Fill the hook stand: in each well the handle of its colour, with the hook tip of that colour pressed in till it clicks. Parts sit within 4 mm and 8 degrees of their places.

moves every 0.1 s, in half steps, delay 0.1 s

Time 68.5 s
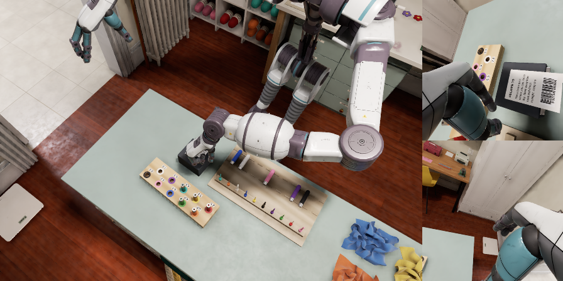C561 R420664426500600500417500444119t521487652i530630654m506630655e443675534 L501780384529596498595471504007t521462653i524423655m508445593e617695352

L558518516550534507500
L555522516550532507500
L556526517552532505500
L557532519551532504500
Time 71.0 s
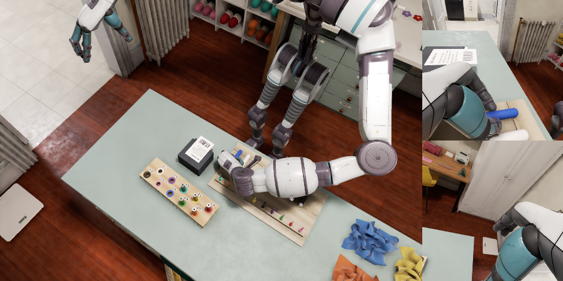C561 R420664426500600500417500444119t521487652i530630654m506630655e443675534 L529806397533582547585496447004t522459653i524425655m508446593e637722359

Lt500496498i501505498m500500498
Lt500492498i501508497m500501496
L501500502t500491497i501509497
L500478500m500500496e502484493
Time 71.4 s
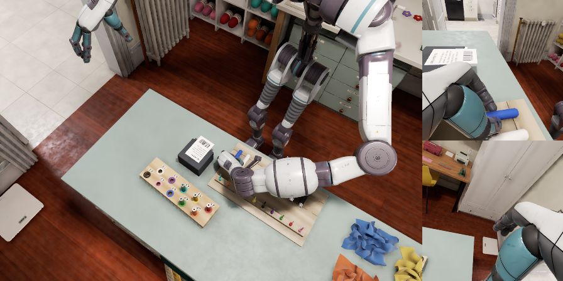C561 R420664426500600500417500444119t521487652i530630654m506630655e443675534 L530806397533582547585496447002t522459653i524427655m508446590e637722359

L496450498m500500496e506472488
L477424490493496500500i501507498m500500496e499458483
L460418488487492500500t501493498i501506498m500500496e488452481
L441422482474484499500t502495499i501505499m500500496
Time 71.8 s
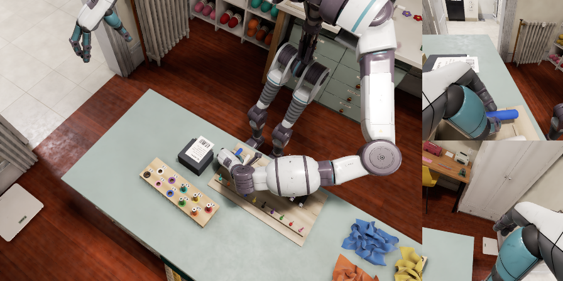C561 R420664426500600500417500444119t521487652i530630654m506630655e443674534 L525793395532584544586493450002t521459653i524427655m508446585e637715356

L433434478463478501500t501497499i500503499m500500496
L431448480453474501500m500499498
L435458482448472502500t501495499i501505499
L437466480448470502500t501494499
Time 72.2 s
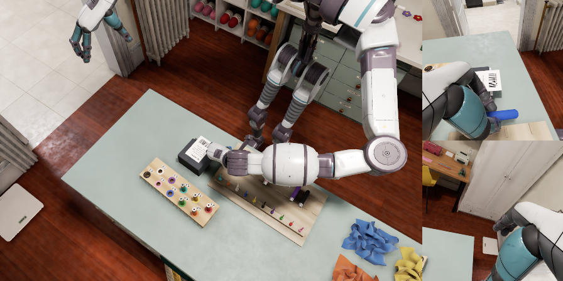C561 R420664426500600500417500444119t521487652i530630654m506630655e443674534 L513783391527593525592482467003t521459653i524426655m509445581e630701352

L436470479447470503500t501493498i501506498m500499499
L435476477446470501500t501492498i501507497m500499498
L432480477446470501500i501508497
L431486475446470501500i501508498m500500498e403474514
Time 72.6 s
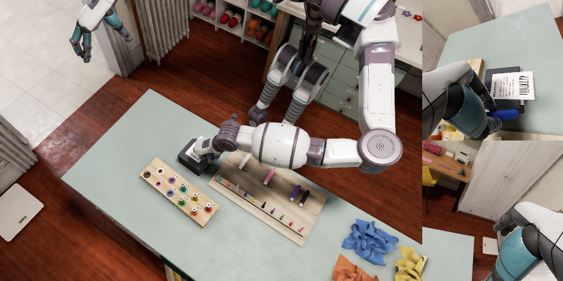C561 R420664426500600500417500444119t521487652i530630654m506630655e443674534 L500777385525597495597475495003t521458653i524427654m509444580e616693352

L429490474446470501500
L430492471443470501500t502492498
L430498468443470501500
L430504468444472500500e378502551
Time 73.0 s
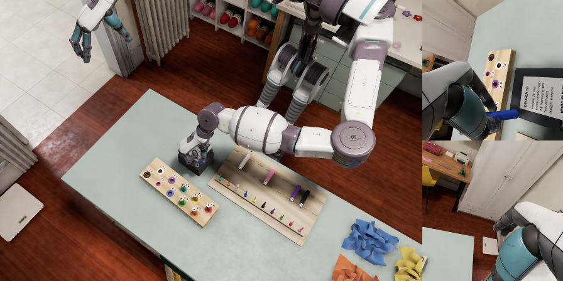C561 R420664426500600500417500444119t521487652i530630654m506630655e443674534 L483774376529588462594481529002t522459653i524427655m509444579e594691358

L430510465444472500500e376506562
L430516461444472500500e376516572
L426524456449472499500e382528583
L425536449457478500500e395538586
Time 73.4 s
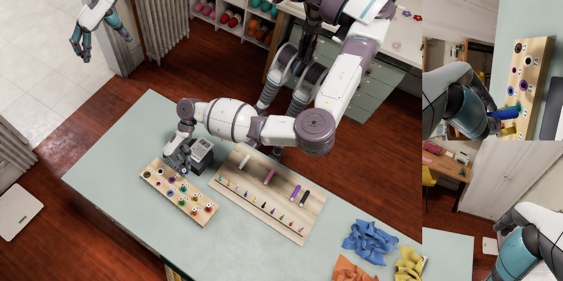C561 R420664426500600500417500444119t521487652i530630654m506630655e443675534 L469776367540569440586496552002t522458653i524427655m509444579e570694372

L426544443467484500500e412542583
L446544453480492500500e442538562
L471544472
L491522485
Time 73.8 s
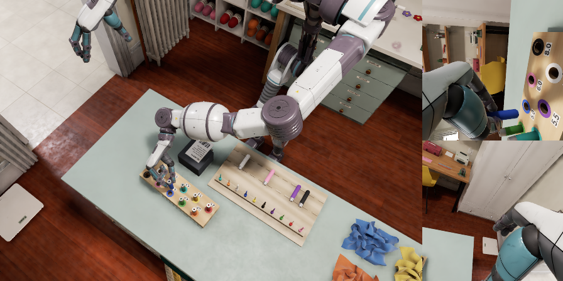C561 R420665426500600500417500444119t521487652i530630654m506630655e443675534 L457784357545560434581504559002t522458653i524427655m509444579e556701385

L499510496
Lt501493498i501506498
Lt501496499i500503499
Lt501497499i500502499m500501502
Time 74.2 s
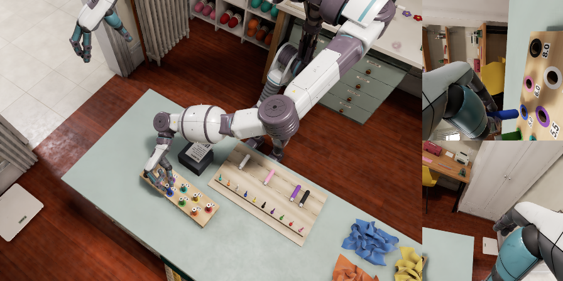C561 R420664426500600500417500444119t521487652i530630654m506630655e443675534 L457785357544560433581505558003t522458653i524427655m509444579e556702385

Lm500501503
Lm500501504
L502500499
hold
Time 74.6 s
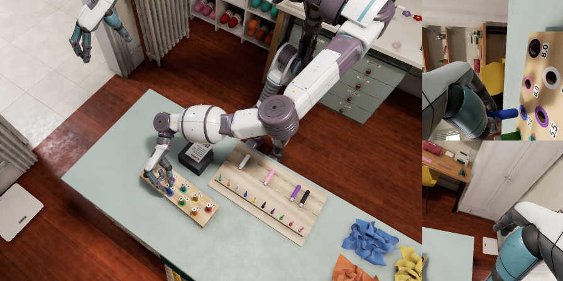C561 R420664426500600500417500444119t521487652i530630654m506630655e443675534 L457785357544560433581505558002t522459653i524426654m509445582e557702385

L502506499
L500512500
L500516500
L500516500
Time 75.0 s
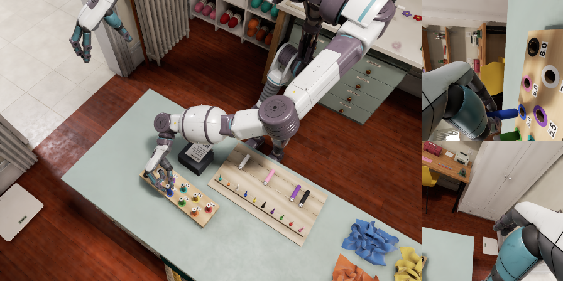C561 R420664426500600500417500444119t521487652i530630654m506630655e443675534 L457787356544560433581505558002t522459653i524426654m509446583e556703386

L502516499
L503514500
L500508500498500501500
L500504500
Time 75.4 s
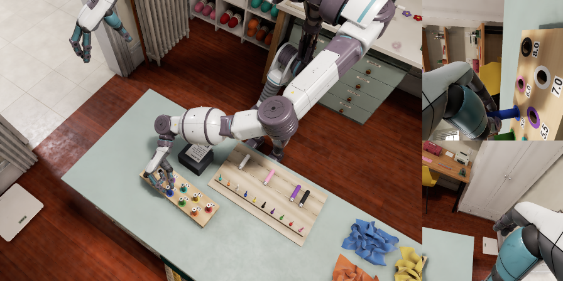C561 R420664426500600500417500444119t521487652i530630654m506630655e443675534 L458789356544560433581505558002t522459653i524426654m509446583e556705387

hold
hold
L500508500
L500516500
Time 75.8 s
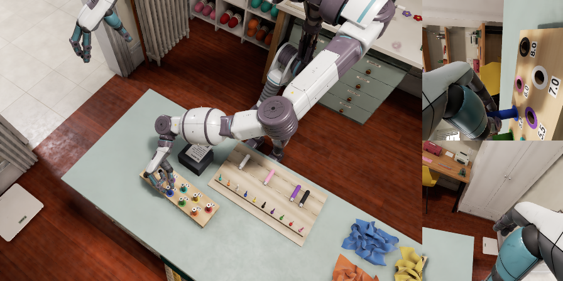C561 R420664426500600500417500444119t521487652i530630654m506630655e443675534 L457790356544559432581506558002t522459653i524426654m509446583e556705387

L500522500
L500520500
L498516501
L498512501t500498500i500502500m500500501
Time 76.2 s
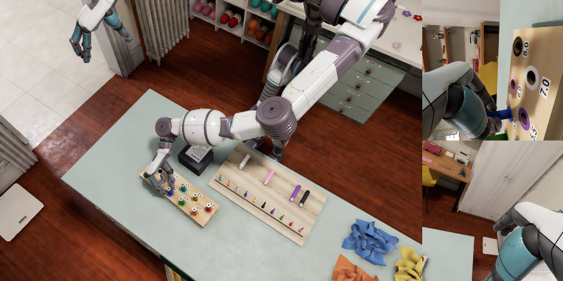C561 R420664426500600500417500444119t521487652i530630654m506630655e443675534 L458794356544559433581505558002t522459653i524426654m509446583e556708388

Lt500499500i500501500
L500502503t500501500i500500499m500500499
Li500499500m500500499
hold
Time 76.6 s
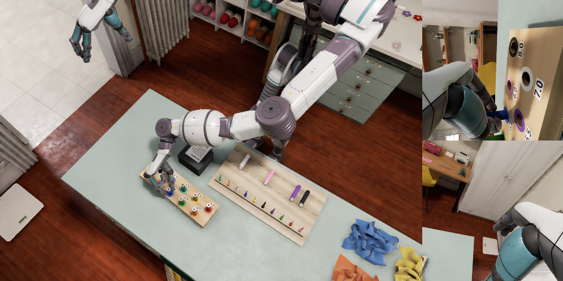C561 R420664426500600500417500444119t521487652i530630654m506630655e443675534 L457795357544559432581506558004t522460653i524425654m509446583e556709389

Lt501501500i500498500
Lt500503500i499497500
L500498500t500506500i499494500m500500503
Li499494500m500500506
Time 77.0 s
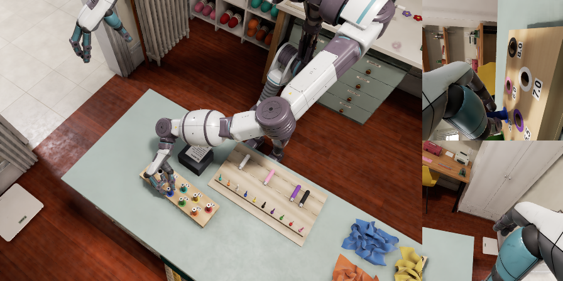C561 R420664426500600500417500444119t521487652i530630654m506630655e443675534 L457795357544559432581506558007t522462653i523423655m509446583e556709389

Lt499504500m500500506
L498500501m500500506
L495492509i500499500e490490507
L489482521m500500503e486484508
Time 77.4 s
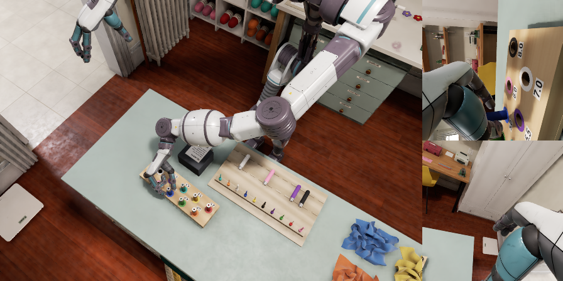C561 R420664426500600500417500444119t521487652i530630654m506630655e443675534 L457795357544559433581506558014t521466653i523417655m509446590e555708389

L487464535502500499500
L500460546504502499500
L524448542507504500500m500500501
L554444534512506499500t500499500
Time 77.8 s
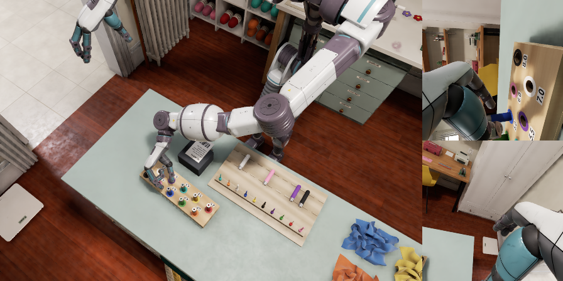C561 R420664426500600500417500444119t521487652i530630654m506630655e443674535 L456788365543561433582505557015t521467653i523417655m509446592e556703386

L585452523519510498500t500496500i500504500e581454412
L605458512527514499500e607452400
L612466502534516499500i500504500e629458401
L609472497539518498500m500500499e639466411
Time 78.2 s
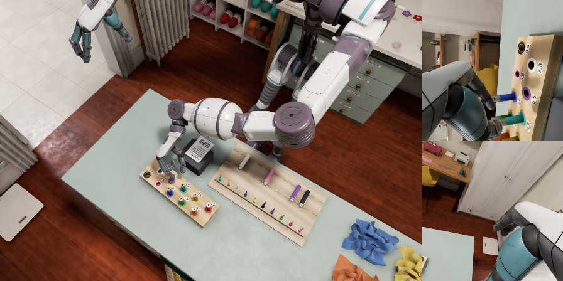C561 R420664426500600500417500444119t521487652i530630654m506630655e443674535 L473779370537570439587497549010t521463653i523420655m509446593e577694367

L605480492540520497500t500501500i500501500m500499500e644472422
L604486488542522498500e650476433
L603490486544522499500t500497499i500504499m500500499e654478445
L603492484544522499500t500501500i500499500m499500500e654480457
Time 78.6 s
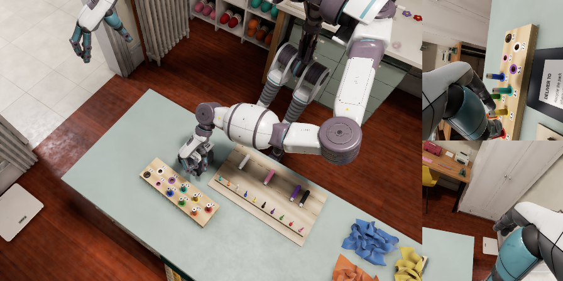C561 R420664426500600500417500444119t521487652i530630654m506630655e443675535 L494776369529584455594484531010t521463653i523422655m509445593e607688353

L604496481543522497500t500498500i500502500e651482470
L604500481543522497500t501495499i501505499m500500497e647484481
L603502479544522499500t501492499i501508498m501500496e638486490
L601506478544522499500t500502501i500497501m500500501e629488497
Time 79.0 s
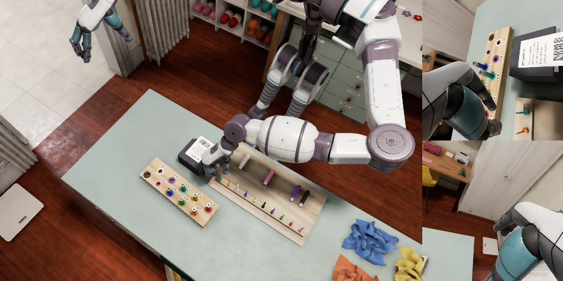C561 R420664426500600500417500444119t521487652i530630654m506630655e443674535 L515776367525594477597477510003t522460652i524426654m508445591e636685348

L600512476544522499500t499504501e616494504
L597512476543522500500e604498511
L599514475543522500500m500500501
L599518475544522499500
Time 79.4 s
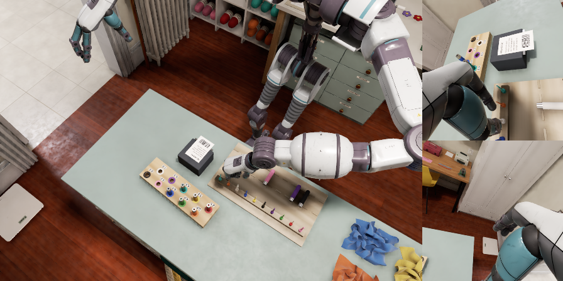C561 R420664426500600500417500444119t521487652i530630654m506630655e443674535 L538778363524597504596477484008t521462653i524422655m508445593e658685350

L597524476544522499500
L596526474543522500500
L597528476542522498500
L600532476540522497500e523526510
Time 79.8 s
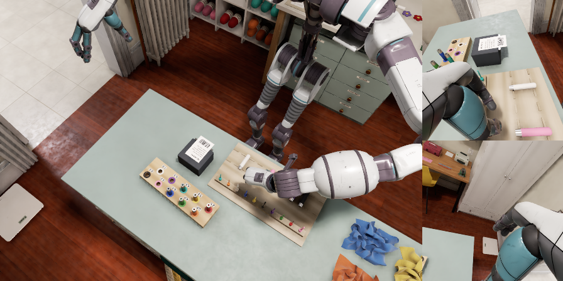C561 R420664426500600500417500444119t521487652i530630654m506630655e443674535 L559783360527592528592485463008t521462653i524422655m508445593e670690353

L603538476536520498500e520522510
L606542477532518498500e521522511
L608548480523514497500e525522513
L602550482516508498500e527518512
